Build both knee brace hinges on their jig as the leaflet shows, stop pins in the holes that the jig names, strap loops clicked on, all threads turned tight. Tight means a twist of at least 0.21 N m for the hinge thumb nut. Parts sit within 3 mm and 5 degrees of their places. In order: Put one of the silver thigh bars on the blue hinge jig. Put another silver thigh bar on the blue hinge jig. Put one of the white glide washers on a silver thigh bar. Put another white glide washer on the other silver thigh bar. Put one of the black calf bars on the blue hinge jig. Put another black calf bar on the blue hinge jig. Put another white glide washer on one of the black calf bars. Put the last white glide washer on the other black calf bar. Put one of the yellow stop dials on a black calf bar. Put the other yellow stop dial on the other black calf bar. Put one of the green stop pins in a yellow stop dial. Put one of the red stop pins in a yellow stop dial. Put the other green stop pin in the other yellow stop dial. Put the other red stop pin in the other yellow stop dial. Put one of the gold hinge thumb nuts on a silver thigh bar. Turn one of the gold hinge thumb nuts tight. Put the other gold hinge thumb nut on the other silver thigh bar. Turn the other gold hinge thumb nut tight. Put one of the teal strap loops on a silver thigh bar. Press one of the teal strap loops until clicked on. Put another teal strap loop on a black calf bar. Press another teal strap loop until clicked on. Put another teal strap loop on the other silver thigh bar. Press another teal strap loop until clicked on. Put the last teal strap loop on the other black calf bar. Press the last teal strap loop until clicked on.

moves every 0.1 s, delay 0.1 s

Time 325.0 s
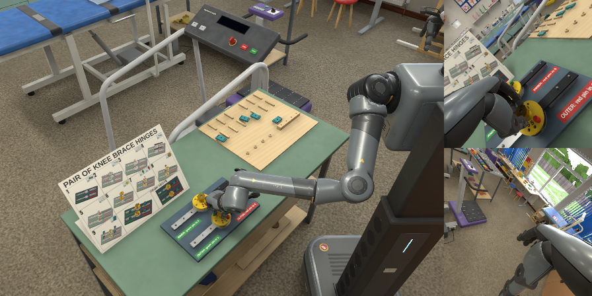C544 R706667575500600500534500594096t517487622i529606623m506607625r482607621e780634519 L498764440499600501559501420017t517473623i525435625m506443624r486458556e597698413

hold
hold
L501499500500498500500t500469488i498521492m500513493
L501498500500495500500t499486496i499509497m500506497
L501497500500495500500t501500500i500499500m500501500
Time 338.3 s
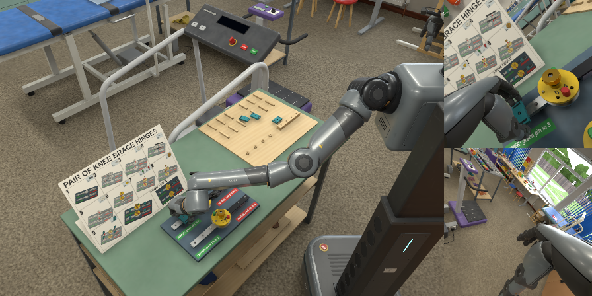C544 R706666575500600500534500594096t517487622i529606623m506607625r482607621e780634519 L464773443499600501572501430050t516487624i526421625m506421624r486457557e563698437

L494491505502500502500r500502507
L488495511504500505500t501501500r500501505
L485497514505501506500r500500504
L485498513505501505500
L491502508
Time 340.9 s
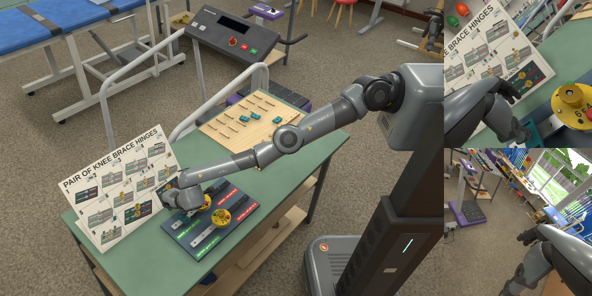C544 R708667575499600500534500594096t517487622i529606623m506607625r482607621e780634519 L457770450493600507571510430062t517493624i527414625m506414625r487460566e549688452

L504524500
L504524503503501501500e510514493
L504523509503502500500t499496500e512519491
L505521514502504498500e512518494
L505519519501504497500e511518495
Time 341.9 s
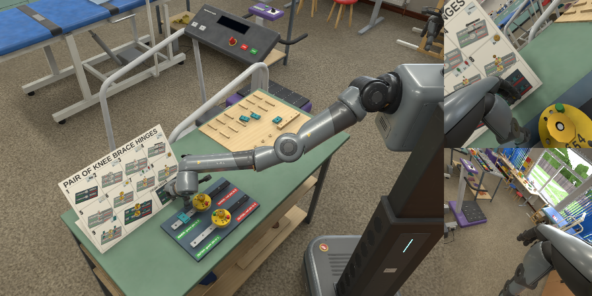C544 R706666575500600500534500594096t517487622i529606623m506607625r482607621e780634518 L461774465507600499564495423058t517489623i527414625m506414625r487460566e554696451

L517492547493503495500t498506500m500499500e510514501
R501501499 L521490551492501496500e511514501
L524490556492500497500t498503500m500498500e511514502
L528489561492500499500e511514504
L532487562494499501500e511514504
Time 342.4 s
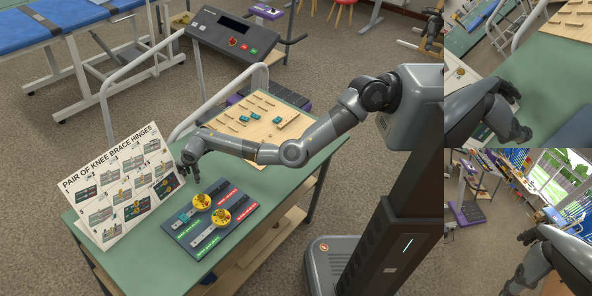C544 R706666574500600500534500594096t517487622i529606623m506607625r482607621e780634518 L471769492515598484560478423061t517492623i527414625m506414624r487460566e560703452

R500500501 L536482561496497503500e512513503
L541479558499496505500e512512503
R501500499 L544476557501496505500e512511503
L545475554504496505500e511511504
L544474549506495505500e510510504
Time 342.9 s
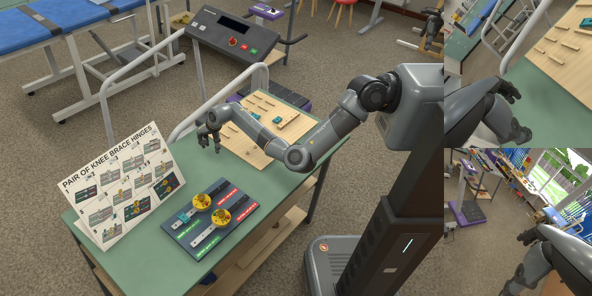C544 R706666575500600500534500594096t517487622i529606623m506607625r482607621e780634519 L492758525509597479566478428062t517492623i527414625m506413624r487460566e566710453

R500500500 L542473541507494505500e510509503
L539473534508495504500e509508503
L535475528508496503500e507506503
L530478522507496502500e506505503
L524482517506497501500e505504502
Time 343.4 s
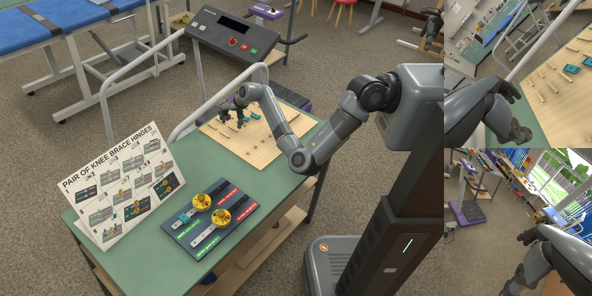C544 R706666575500600500534500594096t517487622i529606623m506607625r482607621e780634519 L515744546501600492574494433062t517492623i527414625m506413624r487460566e572715455

L517487511505498501500e504503501
L509493506503499500500e502502501
L503497502
hold
hold
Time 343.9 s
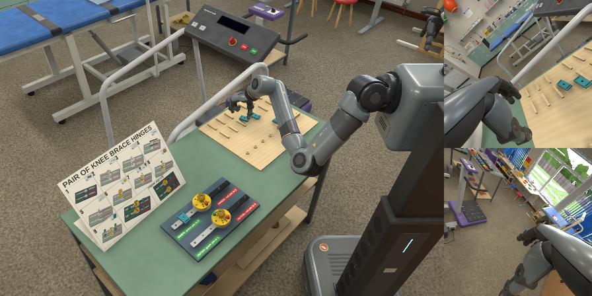C544 R706666575500600500534500594096t517487622i529606623m506607625r482607621e780634519 L523737552500600500576500435062t517492623i527414625m506413624r487460566e573717456

hold
hold
L502507507500499500500
L503514516500498500500
L505522526500497500500
L506528534500496501500
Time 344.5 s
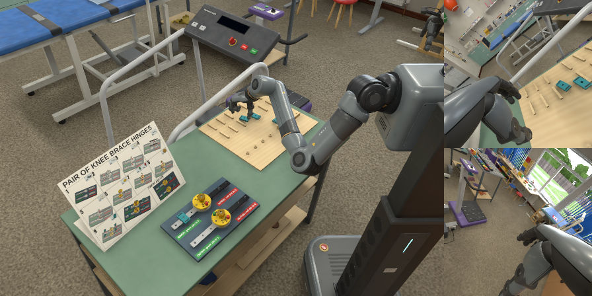C544 R706666575500600500534500594096t517487622i529606623m506607625r482607621e780634519 L523740555500600500577500436062t517492623i527414625m506413624r487460566e573718458

L507533540501495501500
L508535543501494501500
L509537545501494501500
L509537545501494501500
L507533540501495501500
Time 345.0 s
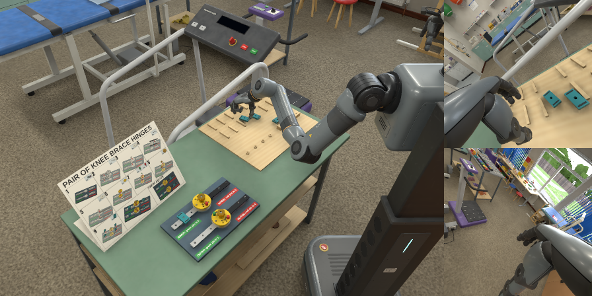C544 R706666575500600500534500594096t517487622i529606623m506607625r482607621e780634519 L527758577500600500583500444062t517492623i527414625m506413624r487460566e577722478

L507528534501496501500
L505522525
L503516516501499500500
L501509507
hold
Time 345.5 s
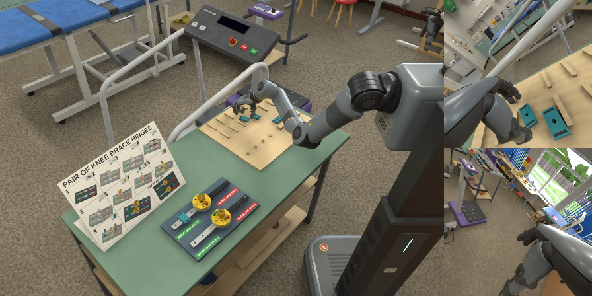C544 R706666575500600500534500594096t517487622i529606623m506607625r482607621e780634519 L531772594499600501586501450062t517492623i527414625m506413624r487460566e581721495

hold
hold
hold
L500507500500499500500t500494500i499505500m500505500
L500514500
L501513500i500505500m500505500
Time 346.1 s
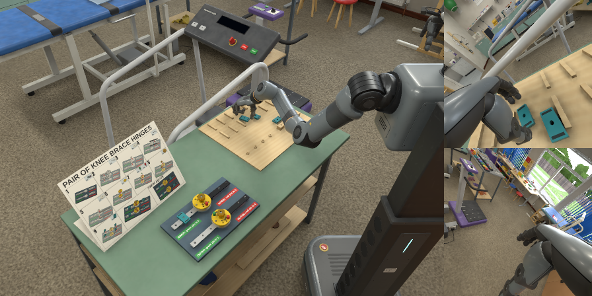C544 R706666575500600500534500594096t517487622i529606623m506607625r482607621e780634519 L531774594499600501587502451060t517491624i527415625m506414624r487460566e582721495

L500508500t500496500i500505500m500505500
L500504500t500496500i500505500m500505500
L500501499t500496500i500505500m500505500
Lt500501500i500501500m500505500
Lt500498500i500501500m500501500
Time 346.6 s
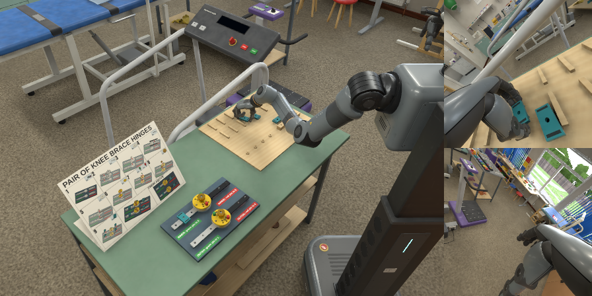C544 R706666575500600500534500594096t517487622i529606623m506607625r482607621e780634519 L531778594499600501587502451046t517485624i526423625m506422625r487460566e582721496

Lt501490499i500503500m500502499r500500498
Lt501483498i499507499m500505498r500500497
Lm500506498
Lt501484497i499510498m500509498r500500497
Lr500500497
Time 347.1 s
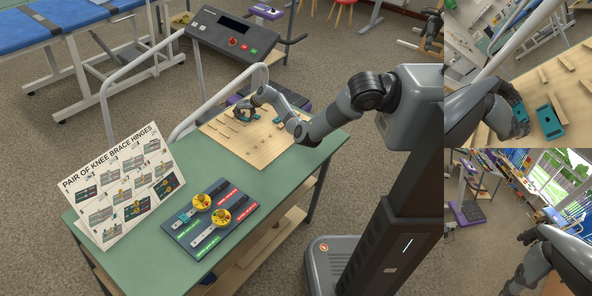C544 R706666575500600500534500594096t517487622i529606623m506607625r482607621e780634519 L531778594499600501587502451043t517483624i526423625m506423624r487460564e582721496

Li499509499r500500497
Lr500500497
hold
Lr500499497
hold
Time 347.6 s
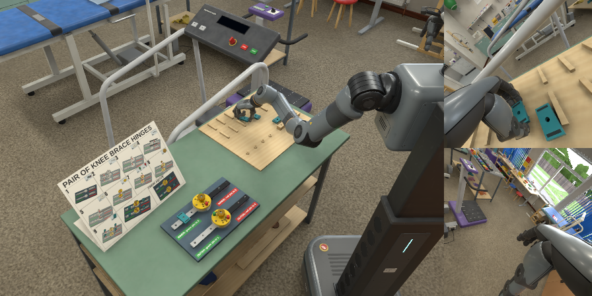C544 R706666575500600500534500594096t517487622i529606623m506607625r482607621e780634519 L531778594499600501587502451043t516483623i526424625m506424624r487460559e582721496

L500498500
L500489499r500499499
L499478496e494499493
L495472484e491501480
L491472467500501500500e491503467
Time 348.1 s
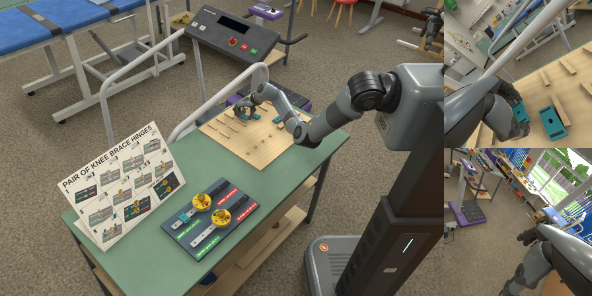C544 R706666575500600500534500594096t517487622i529606623m506607625r482607621e780634519 L531773594499600501587502451043t516483623i526424625m506424624r487458557e581721494

L488480452500502500500
L485489442500503500500
L483497438499504499500
L483499438499504499500
L484500438500504500500e500490444
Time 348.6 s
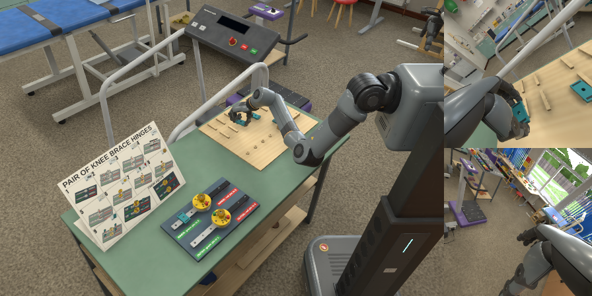C544 R706666575500600500534500594096t517487622i529606623m506607625r482607621e780634519 L523765567499600501585502447043t516483623i526424625m506424624r487458557e578722469

L484500438500505500500
L484499439500505500500
L484500438500504500500
L483500438500504500500
L483500439500505500500
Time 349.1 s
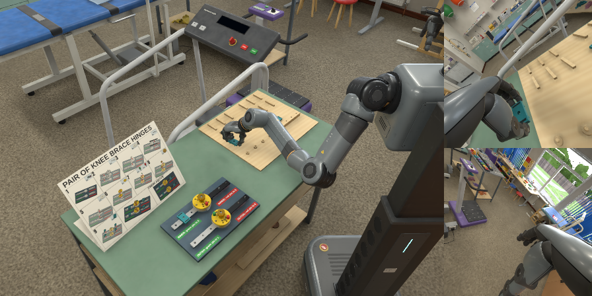C544 R706666575500600500534500594096t517487622i529606623m506607625r482607621e780634519 L514765533499600502580502440043t516483623i526424625m506424624r487458557e580714439

L484500438499504499500
L484500438499504499500
L484500438500504500500
L484500439500503500500e510475475
L485501444500503500500e515491486
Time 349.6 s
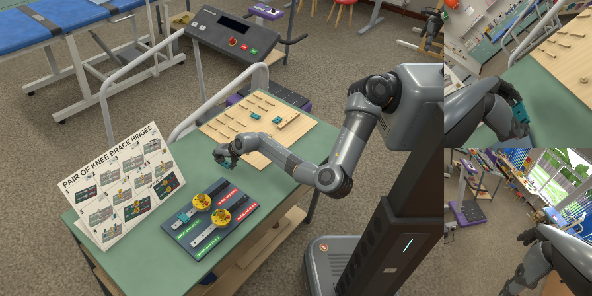C544 R706666575500600500534500594096t517487622i529606623m506607625r482607621e780634519 L504765499499600501574502433043t516483623i526424625m506424624r487458557e583698418

L487504452e516503495
L491508466499501500500e513509501
L495510480499501500500e508510504
L498507491e505508504
hold
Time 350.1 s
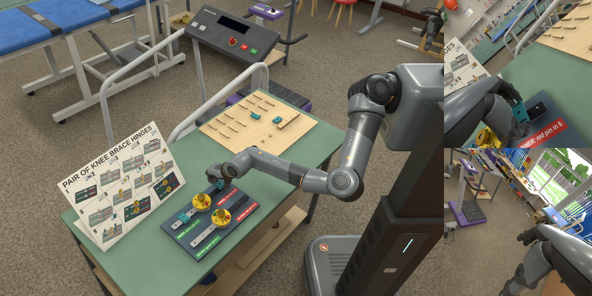C544 R706666575500600500534500594096t517487622i529606623m506607625r482607621e780634519 L498768477499600501572502430043t516483623i526424625m506424624r487458557e590698415

L501501499
hold
L500500500
hold
L500501501500501500500
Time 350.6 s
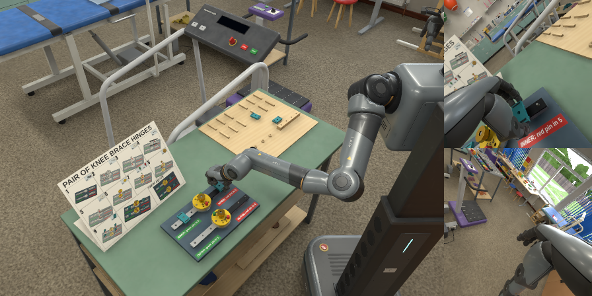C544 R706666575500600500534500594096t517487622i529606623m506607625r482607621e780634519 L498768476499600501572502430043t516483623i526424625m506424624r487458557e591699416

L500502501
L500504500500501500500
L500505500
L500505500
L500505501
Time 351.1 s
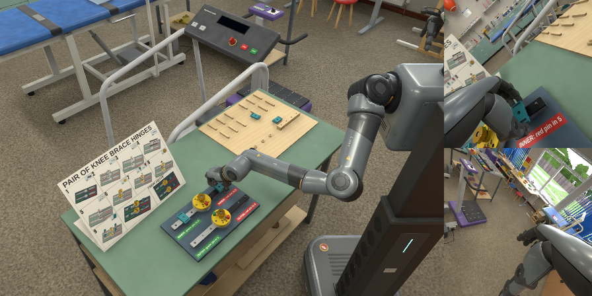C544 R706666575500600500534500594096t517487622i529606623m506607625r482607621e780634519 L498770476499600501571502429043t516483623i526424625m506424624r487458557e590699416

L501504500
hold
hold
Lt502489499i499506499m500505499
L500500500t500497500i500502500m500502500
L500499500t500501500i500499500m500499500
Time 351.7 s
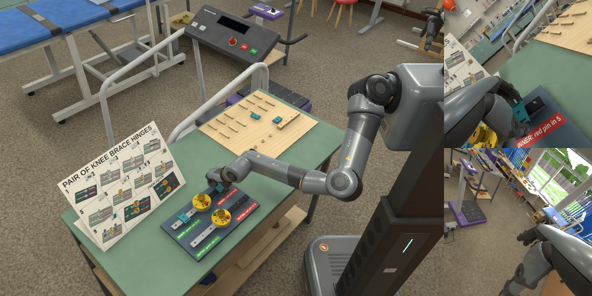C544 R706666575500600500534500594096t517487622i529606623m506607625r482607621e780634519 L498771476499600501571502429043t517484623i526424625m506423624r487458557e590700416

Lt500501500i500499500m500499500
L500498500t500502500i500498500m500498500
L500497500t500502500i500498500m500498500
L500492500t500506500i501494500m500494500r500501502
L499488501501500500500t500507500i501493500m500493500r500501505e503502500
L494490506502500502500r500501505e503511507
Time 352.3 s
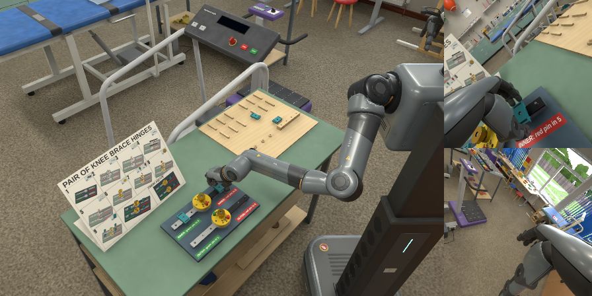C544 R706666575500600500534500594096t517487622i529606623m506607625r482607621e780634519 L498770476499600501571501429052t516488624i527420625m506419625r487458557e590699416

L488495512504501504500r500501506e499513511
L485498514504501505500r500501505
L485499513504500505500t501500500
L491502508503500503500r500500502
L498505503
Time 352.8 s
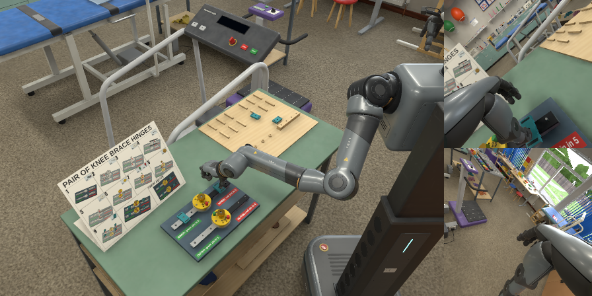C544 R706666575500600500534500594096t517487622i529606623m506607625r482607621e780634519 L492767482492599508570511429062t516493624i527414625m506414625r487460565e589704420

L501507500
L501510500t500499500
L500513500
L500516500
L501519499
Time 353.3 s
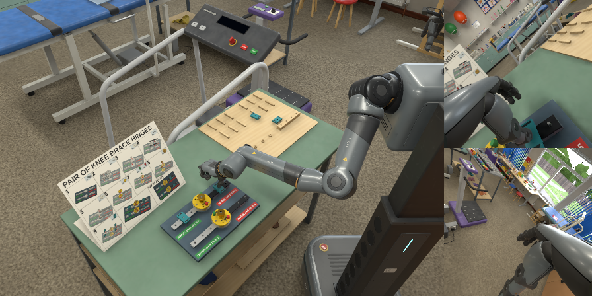C544 R707667575500600500534500594096t517487622i529606623m506607625r482607621e780634519 L491767483491599508569512429063t516494623i527414625m506414625r487460566e588705422

L501521498t501498501
L501521498
hold
L500521499t502499501
hold
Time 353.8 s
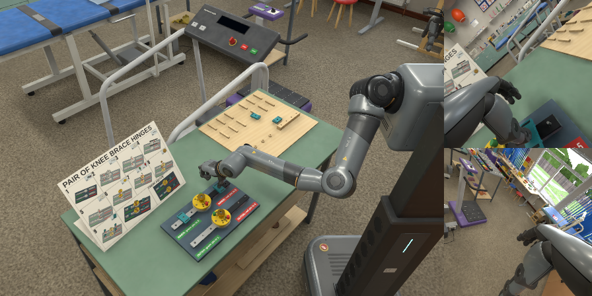C544 R707667575500600500534500594096t517487622i529606623m506607625r482607621e780634519 L491768483492599507570510429062t516492623i527414625m506414625r487460566e587705422

hold
L501515499
L501509499
L500504499t503499501
L500498499t503499501
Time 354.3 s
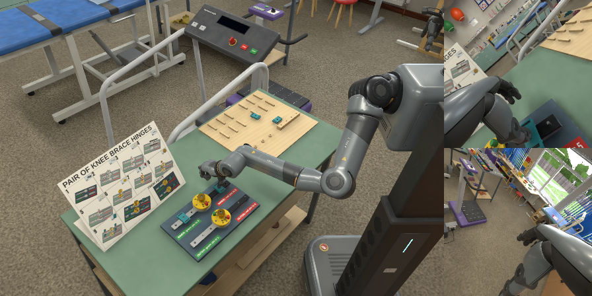C544 R706667575500600500534500594096t517487622i529606623m506607625r482607621e780634519 L491768483493600507570510429061t516492624i527414625m506414625r487460566e588704422

L501489500
L502480503t501500500
L509480516t499501500
L515486532500499500500t498501499
L520494546
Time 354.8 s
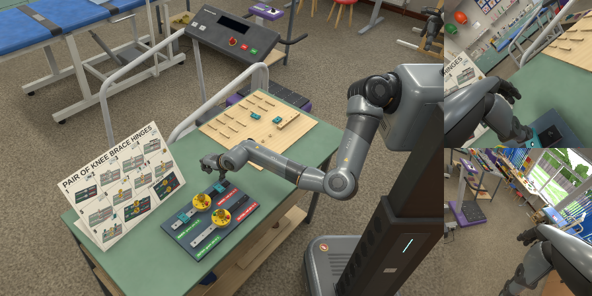C544 R706666575500600500534500594096t517487622i529606623m506607625r482607621e780634519 L494760488492599508570512429061t518492624i527414625m506414625r487460566e589703420

L523500554499499499500
L524504555499498499500
L524504555499498499500
L525505555499498499500
L525505555499498499500
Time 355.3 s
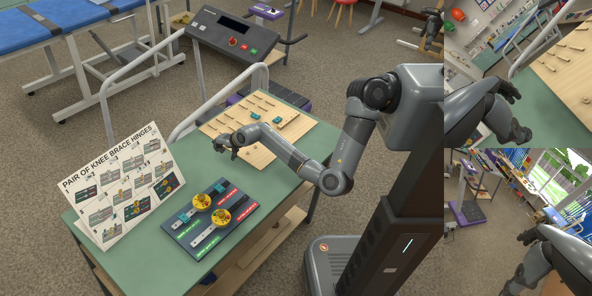C544 R706666575500600500534500594096t517487622i529606623m506607625r482607621e780634519 L507760516493600506572509432061t517492623i527414625m506414625r487460566e592715432

L524505555499498499500
L524505555499498499500
L524505555499498499500
L525505554499498498500
L525505554499498498500
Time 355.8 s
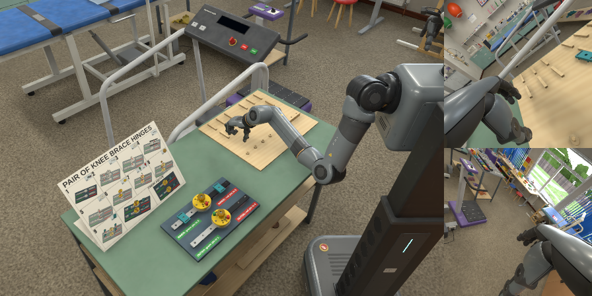C544 R706666575500600500534500594096t517487622i529606623m506607625r482607621e780634519 L521763547496600504575506435061t517492623i527414625m506414625r487460566e593725453

L524505555499498499500
L524505555499498499500e499503540
L525505554e498500540
L524505554500498500500e501498542
L524506553500498499500
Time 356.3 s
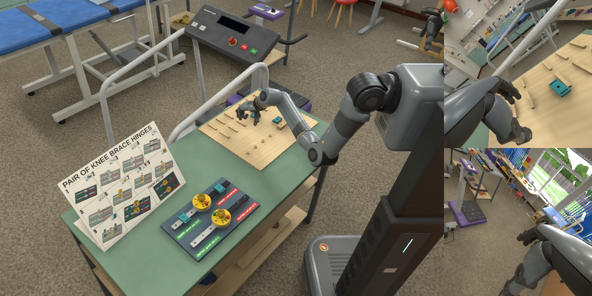C544 R706666575500600500534500594096t517487622i529606623m506607625r482607621e780634519 L535766577498600502578503437061t517492623i527414625m506414625r487460566e594728477

L522508547
L518510539500499500500
L512512527500499500500
L507513515
L503509506
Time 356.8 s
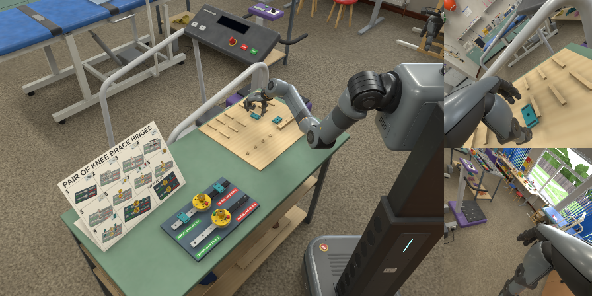C544 R706667575500600500534500594096t517487622i529606623m506607625r482607621e780634519 L545771598499600501579502439061t517492623i527414625m506414625r487460566e596725497

hold
hold
hold
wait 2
L500508499t500494500i500504500m500505500
L500515499
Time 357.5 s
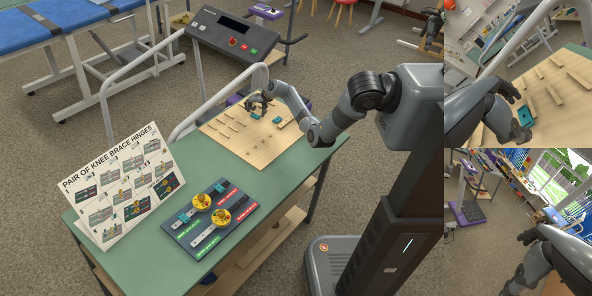C544 R706666575500600500534500594096t517487622i529606623m506607625r482607621e780634519 L545773599499600502579502439061t517492623i527414625m506414625r487460566e596725498

L500514500i500504500m500505500
L500509500t500496500i500505500m500505500
L500504500t500496500i500505500m500505500
Lt500496500i500505500m500505500
Lt500501500i500505500m500502500
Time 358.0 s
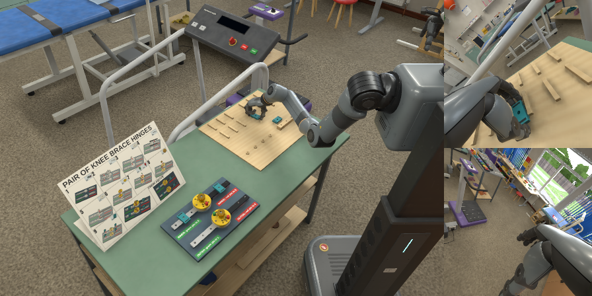C544 R706666575500600500534500594096t517487622i529606623m506607625r482607621e780634519 L545778599499600502579502439047t517485623i526421625m506422625r487460566e596725498

Lt500498500i500501500
Lt501491499i500503499m500504499r500500499
Lt501484498i500505499m500506498r500500497
Lt501484498i499507499m500508498
Lt501484498i499508499m500509498r500500497
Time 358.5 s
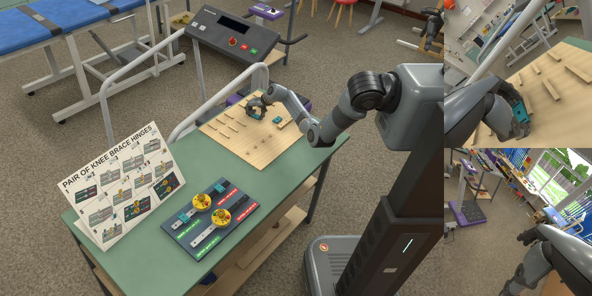C544 R706666575500600500534500594096t517487622i529606623m506607625r482607621e780634519 L545778599499600502579502439044t517484623i526423625m506424625r487460565e596725498

Li499509499r500500497
Lr500500497
Li499508499r500500497
hold
Lt501483497r500499497
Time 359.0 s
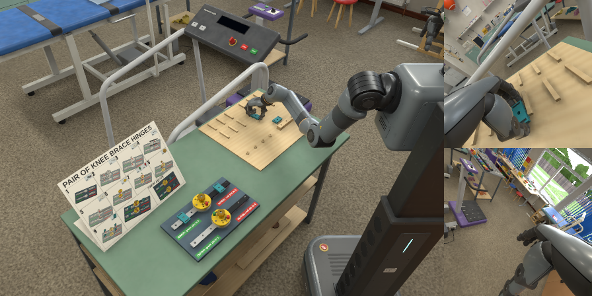C544 R706666575500600500534500594096t517487622i529606623m506607625r482607621e780634519 L545778599499600502579502439043t517484624i526424625m506425624r487460560e596725498

hold
L500498500
L500488500r500499499
L499477498
L497464492
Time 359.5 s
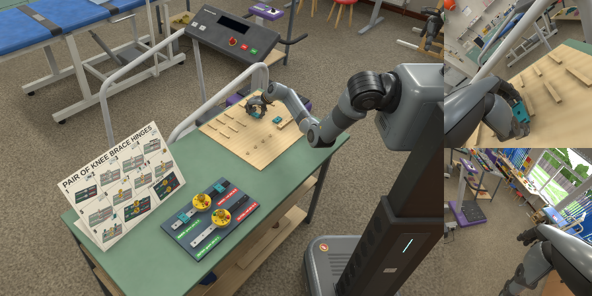C544 R706666575500600500534500594096t517487622i529606623m506607625r482607621e780634519 L545775599499600502579502439043t516484624i526424625m506424625r487458557e596725498

L494457483
L488462466
L483473450499501499500
L479485441
L478494438499501500500e497504451
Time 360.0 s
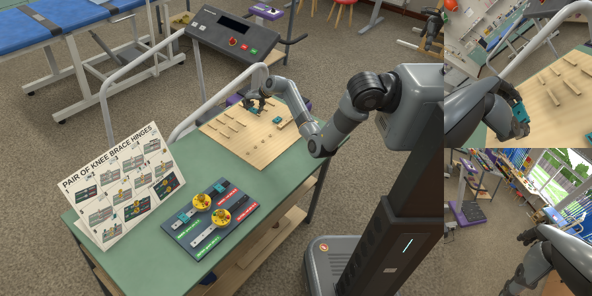C544 R706666575500600500534500594096t517487622i529606623m506607625r482607621e780634519 L539757581499600502579502439043t516484624i526424625m506424625r487458557e595728487

L478499438499501500500
L478500438500501500500e494495446
L479500438500502500500e491489442
L479500438e496487447
L479500438500501499500
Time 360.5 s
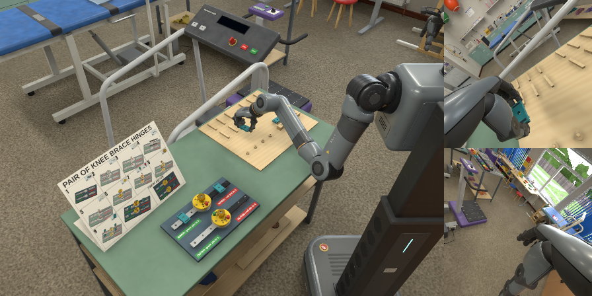C544 R706666575500600500534500594096t517487622i529606623m506607625r482607621e780634519 L526756547499600501577502436043t516484624i526424625m506424625r487458557e593726458

L479500439500502499500
L479499439
L479500438499501500500
L479500438499501500500
L479500438500502500500
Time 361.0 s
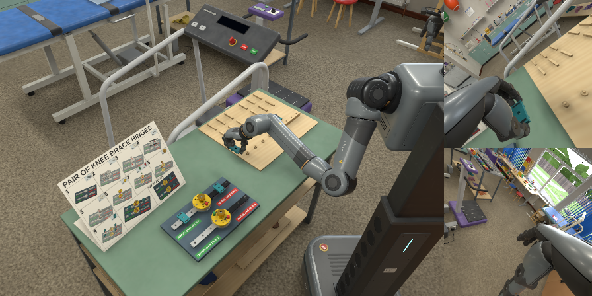C544 R706666575500600500534500594096t517487622i529606623m506607625r482607621e780634519 L514756513499600501575501434043t516484624i526424625m506424625r487458557e595717434

L479500439
L479499438500501500500e505479475
L479499439500501500500e503481480
L479500439500501500500e501482483
L479500438500502500500e500489491
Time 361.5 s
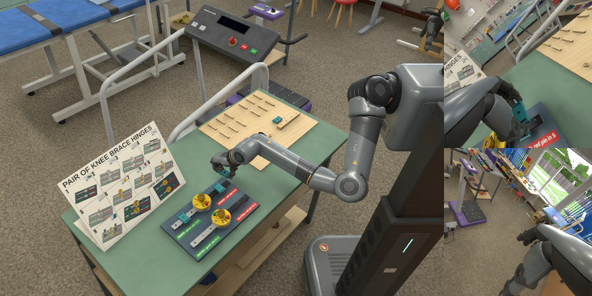C544 R706666575500600500534500594096t517487622i529606623m506607625r482607621e780634519 L502756479499600501573502432043t516484624i526424625m506424625r487458557e598705419

L479500438e499497498
L479500439499501500500e494498500
L479500439499501500500e489499502
L480503439500501500500e484495501
L481508441500501500500e478491500
